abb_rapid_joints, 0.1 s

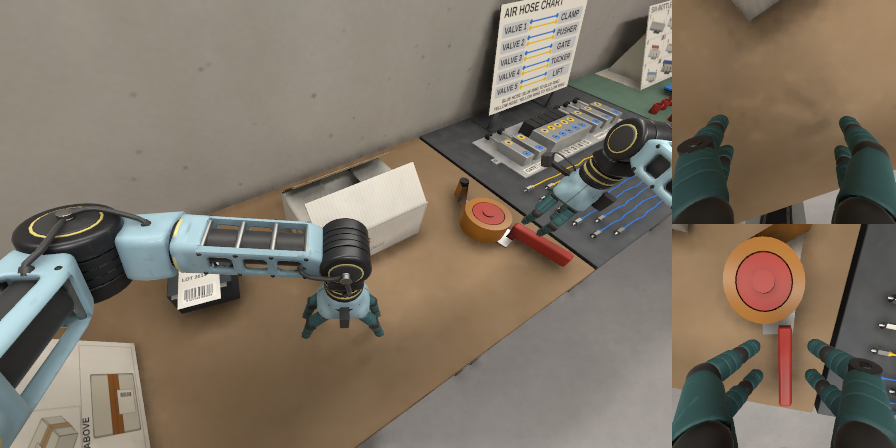R joints 69 56 -66 57 85 -80 46, 578 -452 97, 15 14 -98, 67 -74 0, 48, tips 19 -32 131, 19 32 131, -19 32 131, -19 -32 131. L joints 75 17 -96 105 -106 84 1, 364 -12 46, 0 0 -100, 3 -100 0, 112, tips 18 66 131, 19 -66 131, -19 -66 131, -19 67 131. Torso joints 751. Base. Head 0 49. Camera 132 -2 588, 66 0 -75, 0 -100 0
T_ROB_R: MoveAbsJ [69.0,55.7,-66.1,57.1,84.9,-80.1,46.2], vmax, fine, tool0;
T_ROB_R: g_MoveTo 48.3;
T_ROB_R: Set_thumb [18.9,-32.2,130.7];
T_ROB_R: Set_index [18.6,32.3,131.2];
T_ROB_R: Set_middle [-18.6,31.6,130.7];
T_ROB_R: Set_ring [-18.6,-31.9,130.9];
T_ROB_L: MoveAbsJ [75.2,17.0,-95.9,104.7,-106.4,84.0,0.9], vmax, fine, tool0;
T_ROB_L: g_MoveTo 111.7;
T_ROB_L: Set_thumb [18.3,65.6,131.1];
T_ROB_L: Set_index [18.6,-66.0,131.1];
T_ROB_L: Set_middle [-18.6,-65.8,130.7];
T_ROB_L: Set_ring [-18.6,66.6,131.5];
Set_torso [750.8];
Set_base [0.0,0.0,0.0];
Set_head [0.0,48.7];

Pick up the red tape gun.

T_ROB_R: MoveAbsJ [66.0,53.7,-66.2,53.2,84.9,-76.4,43.7], vmax, fine, tool0;
T_ROB_R: Set_thumb [18.9,-32.0,130.7];
T_ROB_R: Set_index [18.6,32.0,131.2];
T_ROB_R: Set_middle [-18.6,31.9,130.8];
T_ROB_R: Set_ring [-18.6,-32.3,130.9];
T_ROB_L: MoveAbsJ [75.2,17.0,-96.0,104.5,-106.4,83.9,0.8], vmax, fine, tool0;
T_ROB_L: Set_thumb [18.3,65.3,131.1];
T_ROB_L: Set_index [18.6,-66.1,131.4];
T_ROB_L: Set_middle [-18.6,-65.9,130.6];
T_ROB_L: Set_ring [-18.6,66.5,131.6];
Set_base [0.1,-0.1,0.0];
Set_head [-0.1,48.7];
